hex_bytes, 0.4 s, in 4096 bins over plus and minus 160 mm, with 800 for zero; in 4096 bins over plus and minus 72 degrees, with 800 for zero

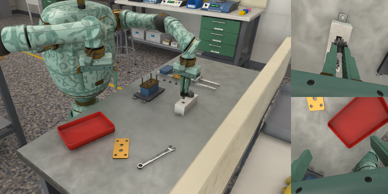R -173 415 772, 0 100 -1, -99 0 -16, 110. L 176 512 924, -1 100 0, -80 -1 60, 11. Base. Camera 629, 0 51 86, 100 0 0

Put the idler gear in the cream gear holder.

8008008008008008000007FB7F187E800800800FF9800800800
